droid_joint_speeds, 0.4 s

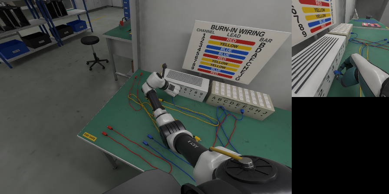R joints 39 10 58 -42 -97 140, 542 -476 873, 39 -44 -81, -75 -66 0, 0, tips 19 38 123, 16 59 124, 7 45 63, -10 43 56, -22 42 51. Torso joints 334. Base. Head -25 44. Camera 88 -38 1435, 62 -30 -73, -42 -91 2

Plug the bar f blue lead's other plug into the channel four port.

[0.12, -0.01, -0.20, 0.00, -0.02, 0.13, 1.00, -0.005, 0.001, 0.000, 0.000, 0.000, 0.000, 0.000, 0.000, 0.000, 0.000, 0.000, 0.000, 0.000, 0.000, 0.000, 0.000, 0.000, 0.000, 0.000, 0.00, 0.00]
